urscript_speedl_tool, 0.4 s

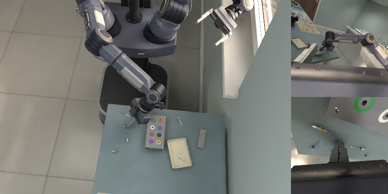R -44 1381 689, -50 84 -21, 38 0 -92, 1. L 280 1078 962, -74 7 -67, -63 -41 66, 110. Camera 1396, 2 86 51, 100 -2 0

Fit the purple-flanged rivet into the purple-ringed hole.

speedl(in_tool([-0.035, 0.024, -0.073, -0.06, 0.32, 0.24]), a=5) # right
rq_move(245) # right
speedl(in_tool([0.000, 0.000, 0.000, 0.00, 0.00, 0.00]), a=5) # left
rq_move(0) # left
